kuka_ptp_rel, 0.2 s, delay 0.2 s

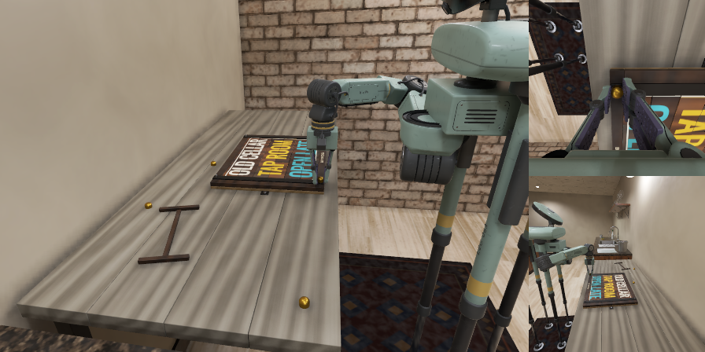R joints 98 101 -66 141 -64 96 -43, 477 -114 45, 0 0 -100, 100 0 0, 18. Torso joints 586. Base. Camera 451 808 479, 19 -89 -42, -98 -19 -4

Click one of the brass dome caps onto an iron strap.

PTP_REL {A1 -0.09, A2 0.03, A3 -0.12, A4 -0.07, A5 -0.04, A6 0.01, A7 0.03}
GRIP(39.8)
